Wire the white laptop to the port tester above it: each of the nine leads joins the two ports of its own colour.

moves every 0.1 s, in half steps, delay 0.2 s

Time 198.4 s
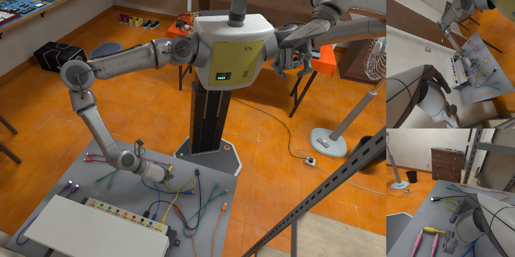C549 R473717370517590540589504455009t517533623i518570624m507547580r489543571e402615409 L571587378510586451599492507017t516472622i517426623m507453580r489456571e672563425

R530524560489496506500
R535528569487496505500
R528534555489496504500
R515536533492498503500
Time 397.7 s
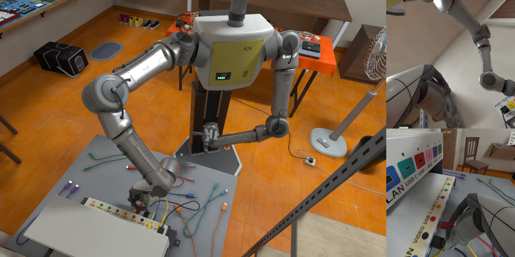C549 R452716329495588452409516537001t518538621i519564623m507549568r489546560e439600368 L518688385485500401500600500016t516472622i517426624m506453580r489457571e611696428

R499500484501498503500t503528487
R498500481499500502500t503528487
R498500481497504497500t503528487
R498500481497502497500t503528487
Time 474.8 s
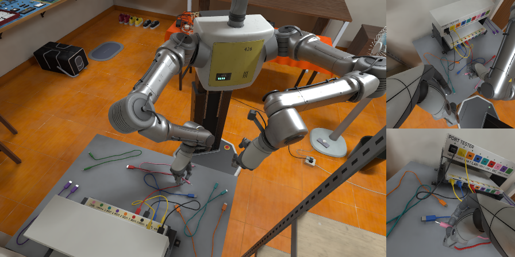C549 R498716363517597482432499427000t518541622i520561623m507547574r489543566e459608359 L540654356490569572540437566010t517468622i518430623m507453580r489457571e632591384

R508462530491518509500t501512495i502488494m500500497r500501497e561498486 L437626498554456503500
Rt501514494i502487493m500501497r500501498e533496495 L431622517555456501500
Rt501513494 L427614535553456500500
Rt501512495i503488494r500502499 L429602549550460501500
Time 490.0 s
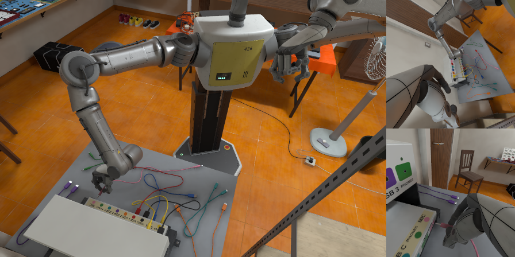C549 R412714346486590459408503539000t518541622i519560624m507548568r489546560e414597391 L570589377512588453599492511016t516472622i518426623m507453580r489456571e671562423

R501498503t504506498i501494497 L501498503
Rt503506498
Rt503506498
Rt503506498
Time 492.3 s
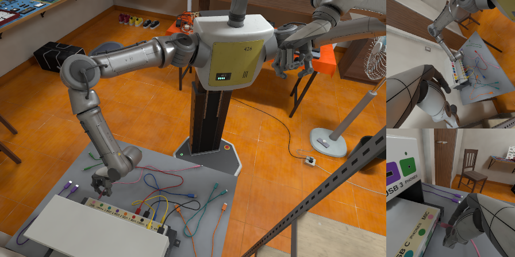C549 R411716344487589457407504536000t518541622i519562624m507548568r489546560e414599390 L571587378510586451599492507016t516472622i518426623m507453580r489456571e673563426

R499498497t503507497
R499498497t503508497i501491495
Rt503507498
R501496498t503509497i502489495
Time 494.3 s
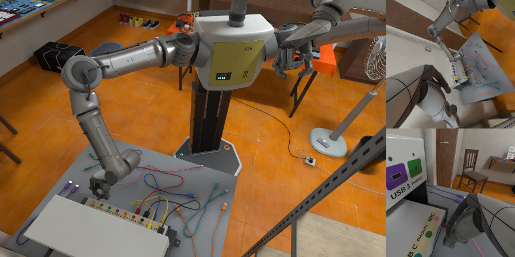C549 R410716341487589457407504536000t518542621i519560623m507548568r489546561e416599388 L571587378510586451599492507016t516472622i518426623m507453580r489456571e673563426

R501498503
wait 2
Rt503515494i503485492
R501496503t500500499i500499500
Rt500499500i500501500
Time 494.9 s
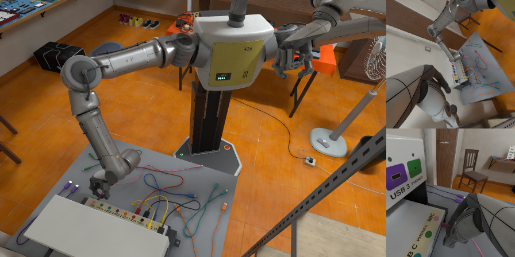C549 R410716341487589457407504536000t518542622i519560623m507548568r489546561e416599389 L571587378510586451599492507016t516472622i518426623m507453580r489456571e673563426

R502494501
R502482501t500500499i500500499
R501468507498502499500i500500499
R492466532500516500500t499496500i499504500m500500501
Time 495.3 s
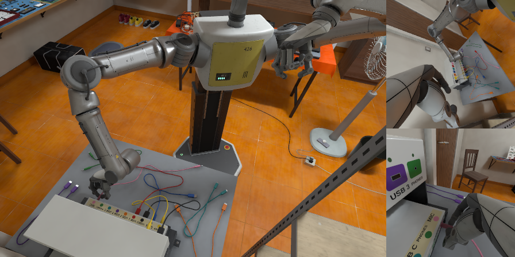C549 R410716341487589457407504536000t518540622i519562624m507548568r489546561e415598389 L571587378510586451599492507016t516472622i518426623m507453580r489456571e673563426

R482476562500532500500t499494501i499506501m500499506r500498505
R473496587500548500500r500499506
R468512604501556498500m500500507r500499506
R465520609503560499500m500500506r500499505e485512518
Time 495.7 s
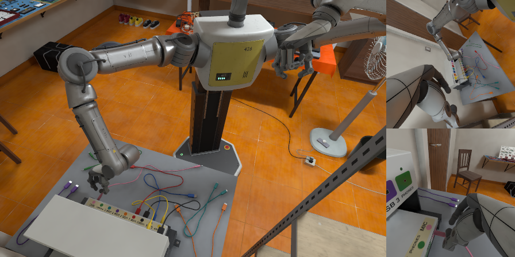C549 R408710347483589458411505546004t517537622i518565623m507548570r489545562e412595394 L571587378510586451599492507016t516472622i518426623m507453580r489456571e673563426

R464520611503560499500m500500502r500499504
R467520606503560499500m500500502r500499503e477516531
R470518599501554498500m500500502
R477512575500540500500
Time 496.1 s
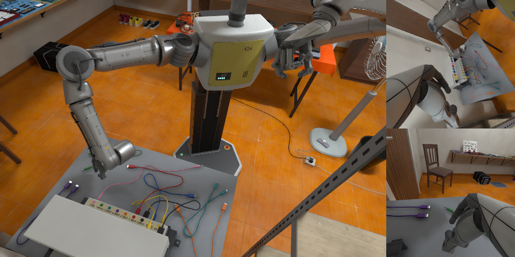C549 R400714369468589469437505577007t517534622i518568624m507547577r489544570e408597399 L571587378510586451599492507016t516472622i518426623m507453580r489456571e673562426

R484508550500526500500m500500502
R494502523503514499500
hold
hold
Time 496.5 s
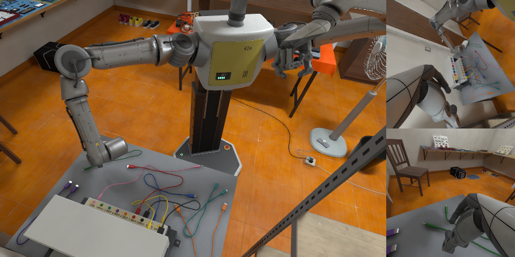C549 R395717384461590479462505593007t517534622i518568624m507547579r489543571e404599405 L571587378510586450599492507016t516472622i518426623m507453580r489456571e673562426

hold
hold
R501498503
R501500503
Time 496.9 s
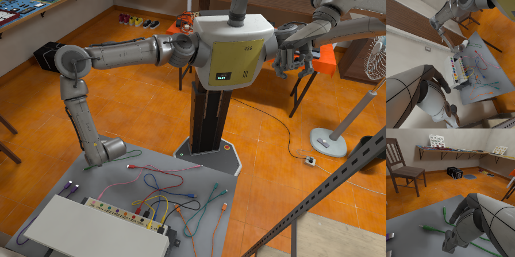C549 R395717385461590481465504594007t517534622i518568624m507547580r489543571e404599405 L571587378510586451599492507016t516472622i518426623m507453580r489456571e673562426

hold
hold
hold
R478508494499498502500
R456522486499496502500
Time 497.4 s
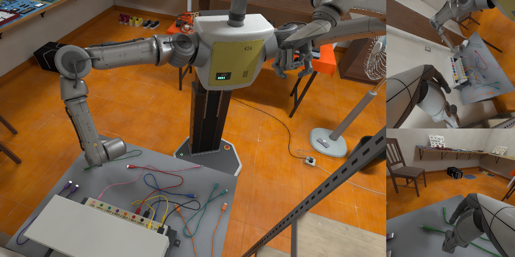C549 R395717385461590481465504594007t517534622i518568624m507547580r489543571e404599405 L571587378510586451599492507016t516472622i518426623m507453580r489456571e673562426

R443536480
R447542482498496499500
R464540488
R487532499
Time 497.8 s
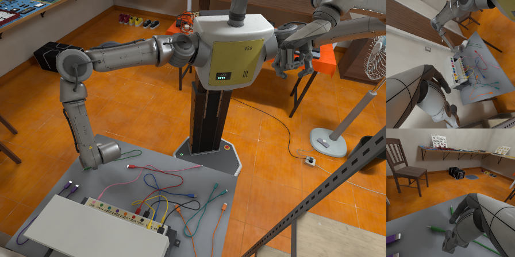C549 R387722383461590481463504593007t517534622i518568624m507547580r489543571e405602403 L571587378510586450599492507016t516472622i518426623m507453580r489456571e673562426

R501516503
R504504502
hold
R502502501500500500500i499502501
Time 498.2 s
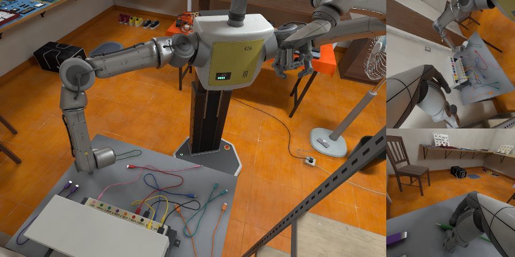C549 R382728381461590480462504592006t517534622i519567623m507547580r489543571e406607401 L571587378510586450599492507016t516472622i518426623m507453580r489456571e673562426

Rt500501500i499500501 Lt500498500i500501500
Rt501504500i500497501 Lt500499500
Lt500496499i500504499r500500499
Rt500504500i500497501 Lt500498500i500501500r500500501
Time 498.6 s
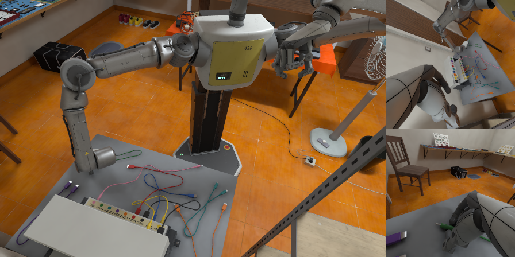C549 R382728381461590480462504592006t517534622i518567623m507547580r489543571e406607401 L571587378510586451599492507016t516472622i518426623m507453580r489456571e673562426

R502502501t500504500i500497501 Lt500499500r500500501
Rt500504500i500497501 Lt500494498i501506498m500500499r500500499
Rt500504500i500497501 Lt500499500i500501500m500500501r500500499
Rt500502499i500498499 Lt500498500i500502500m500500501
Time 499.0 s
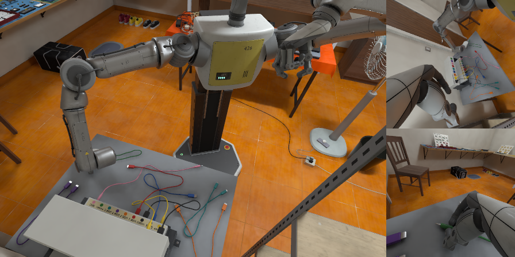C549 R382728381461590480462504592000t518539622i519563623m507547580r489543571e406607401 L571587378510586450599492507013t516469622i518428623m507453580r489456572e673562426

R502502501t500504498i500497498m500500498r500500498 Lt500502501i500499501r500500501
Rt500503498m500500497r500500497
Rt500504499i500496499m500500497
Rm500500497r500501498
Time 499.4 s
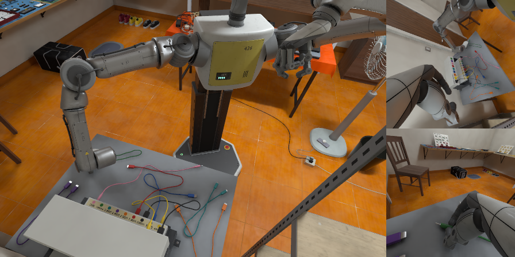C549 R382729381461590480462504592000t518540622i519561622m507547580r489543571e406607401 L571587378510586451599492507009t517467622i518430623m507453580r489456571e673562426

hold
hold
hold
R502494501
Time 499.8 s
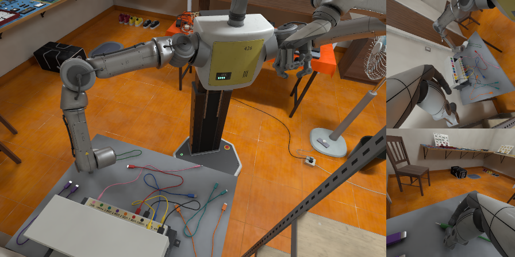C549 R382729381461590480462504592000t518540622i519561622m507547575r489544567e406607401 L571587378510586450599492507010t517468622i518430623m507453580r489456571e673562426

R504484502
R508470502500498500500t500504499
R516456503500496500500t500504499m500500499r500500499
R523442502500494500500t500504499m500500498r500500498
R525436503500494500500t500504499i501496499
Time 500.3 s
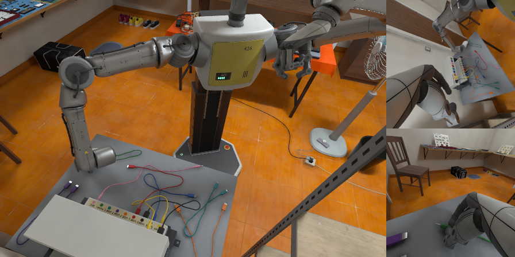C549 R383726381461590480462504592000t518541622i519561623m507547575r489544567e405605402 L571587378510586451599492507010t517468622i518430623m507453580r489456571e673562426

R526434501499494502500t500504499
R524434500499494502500t500504499
R526432501500494500500t500505499
R529432500500492500500t500505498i500495498m500500501
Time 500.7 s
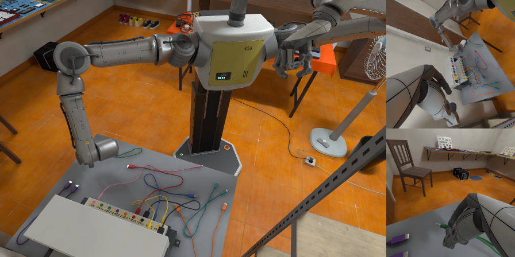C549 R387714381462590478457505590000t518541622i519561623m507547574r489544565e403597409 L571587378510586451599492507010t517468622i518430623m507453580r489456571e673562426

R538432498500486500500t500505498r500500501
R549434494500478500500t500505498i501495498
R565438488500468500500t500506498i501494497
R580444484501458503500t500506498i501493497 L501502503502498501500
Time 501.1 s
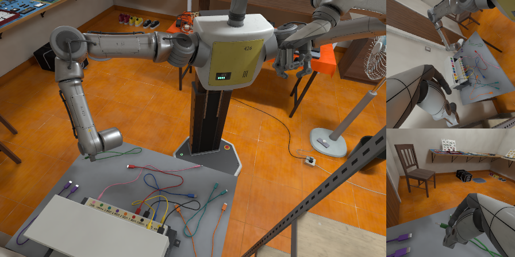C549 R393700381464590475451505587000t518541622i519561624m507547574r489544566e401590417 L571587378510586451599492507010t517468622i518430623m507453580r489456571e673562426

R593452479501448503500t500507497m499500499r500500499 L494516495509490500500
R600458473500442500500t501508497i502492496 L482538485520478500500
R603462472500440500500t501509497r500501498e512492473 L464568473536462503500
R603466472499440502500t501510496i502491495m500501499e517492462 L451592462549446503500
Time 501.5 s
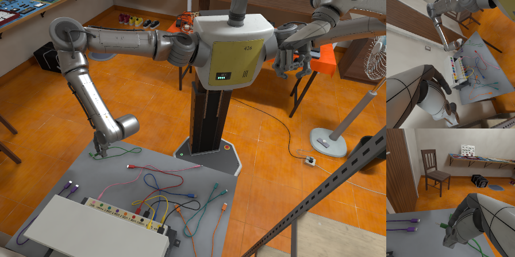C549 R409689377472590466429504570000t518541622i519560623m507547574r489544566e400587419 L571589378512588453599492510010t517468622i518430623m507453580r489456571e672562425

R606474476499440502500t501511496i501490495m500501498e527496446 L446610455556438503500
R609486484501442503500t501512495r500500499e531502433 L445618453558434502500
R611504494502448505500t501512495i502489494m500500498 L448622454560432503500
R612522501501454507500t501513495i502488494r500500498 L450622455560432503500
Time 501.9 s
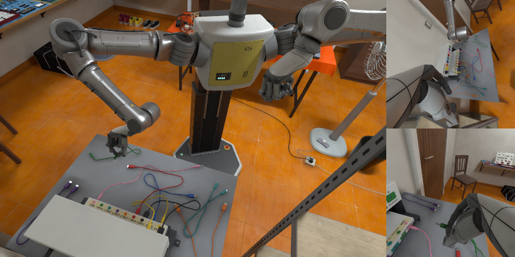C549 R431682370488590457406503534000t518542623i520560623m507548572r489545564e404585412 L562607371520597489591485539010t517468622i518430623m507453580r489456571e659564410

R609534506499456506500t501514494i502487493r500501498 L451624453559432505500e433568430
R609538508499458506500t501514494m500500499 L451628453559432505500e434576437
R608538510498458508500t502514494m500501498r500501499e608564380 L452628456558436502500e436588442
R609538512498458508500t501516493i503485492e633562383 L450628460558442502500e434600448
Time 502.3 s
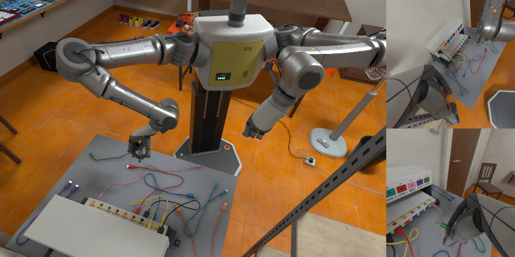C549 R454686369499590456400499499000t518542623i519560623m507548570r489546562e416591390 L551632363512591540565462566010t517468622i518430623m507453580r489456571e644574394

R609540512497458507500t502514494i503487493r500500499e660546391 L451628462556448503500e432610451
R608540510497460507500t501516493i503485492m500500499e683538403 L450630466554454503500e427616462
R606536509497460507500t501515493e697530425 L447628476554456503500
R599536510497462507500t502516493e693524448 L439628490555456501500
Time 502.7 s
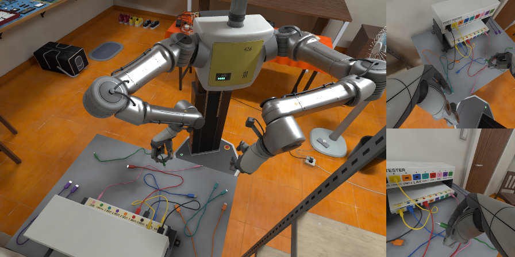C549 R476694371507589455405493470000t518542623i521560624m507549569r489546561e443604366 L539657355486565575537434565010t517468622i518430623m507453580r489456571e631594383

R577528509498470505500t501516493e651514472 L433624507555456501500
R552518506498480504500t502516493e593508490 L429618525553456500500
R526506505499490502500t501511495i502490495 L428606542550458501500
Rt501507497i501493497r500501499 L433590551546462501500
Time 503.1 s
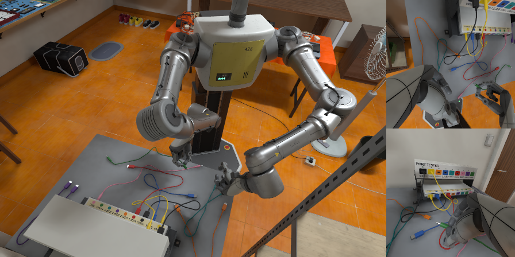C549 R496702372515588456416487447000t518542623i519560624m507549568r489546561e481610354 L526682352461532587521412542010t517468622i518430623m507453580r489456571e614618379

R501498503t501507497 L449564545535470501500
Rt501507497 L470538532522480501500
L487516518511490501500
hold
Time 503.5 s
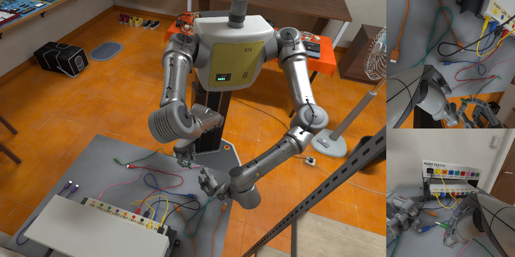C549 R499703372516588456419486443000t518542623i519560624m507549568r489547560e486611354 L511700361440504580514402515010t517468622i518430623m507453580r489456571e606638382

hold
hold
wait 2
L501496503
hold
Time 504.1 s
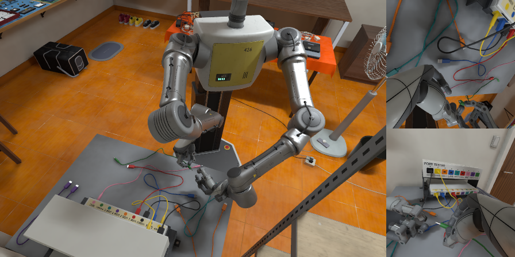C549 R499703372516588456419487443000t518542623i519560624m507549568r489547560e486611354 L509702363436500577513401511010t517468622i518430623m507453580r489456571e606640383

hold
L501498503
hold
L498498504498500499500
L484500517489504491500e481476493
L471500531482510485500
L470500532485508489500
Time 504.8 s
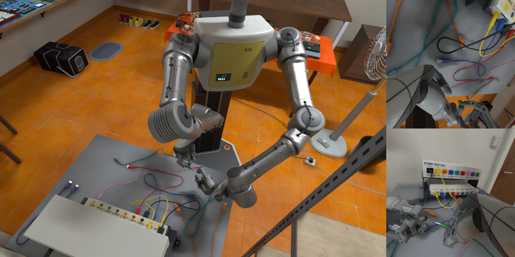C549 R499703372516588456419486443000t518542623i519560624m507549568r489547560e486611354 L509702362436500577513402511010t517468622i518430623m507453580r489456571e606640383

L479502528
L488502521498500499500
L494500517
L498498510
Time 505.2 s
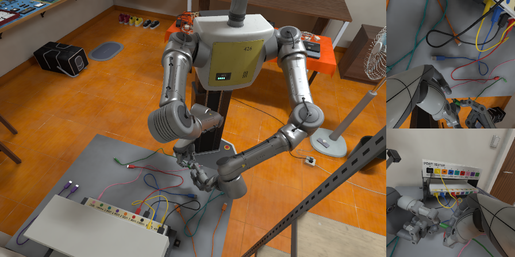C549 R499703372516588456419487443000t518542623i519560624m507549568r489547560e486611354 L503703368440511579507402519010t517468622i518430623m507453580r489456571e603635381

hold
hold
hold
hold
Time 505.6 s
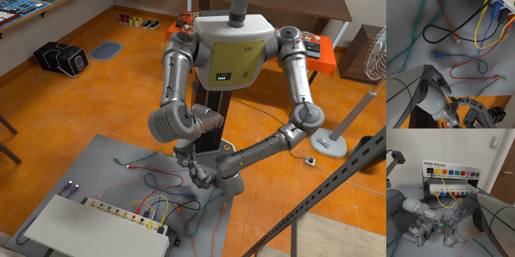C549 R499703372516588456419486443000t518542623i519560624m507549568r489547560e486611354 L502703370440512579507402519010t517468622i518430623m507453580r489456571e603635381

hold
L498494505
L494488508t501497500i500504500
L495490506t500498500i500502500
Lt501493498i501507497m500500497r500500498
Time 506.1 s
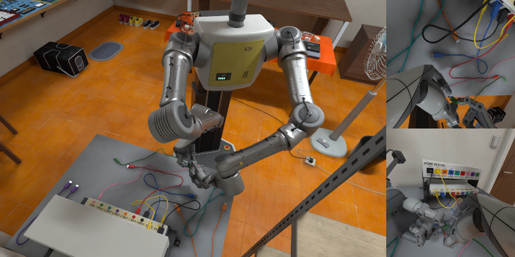C549 R499703372516588456419486443000t518542623i519560624m507549568r489547560e486611354 L502703370440511579507402519010t517468622i518430623m507453580r489456571e603635381

Lt500499500i500502500m500499500r500501500
Lt500496499i500504499m500499500r500500499
Lt500501501i500499502m500500502r500500501
L501496503t500497501i500502501
Lt500497501i500503501
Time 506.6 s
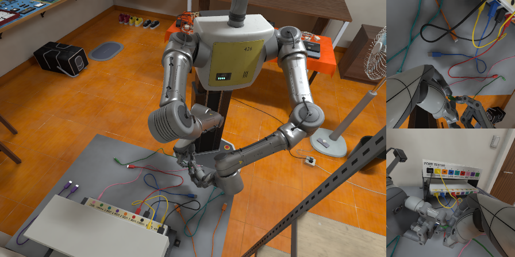C549 R499703372516588456419487443000t518542623i519560624m507549568r489547560e486611354 L501702370440512579507402519003t518463621i519435623m507453579r489457571e602634381

Lt500496500i500505500
Lt501495500i500501500
Lt500498500i500502499
Lt500495498i501507497m500500498r500500498
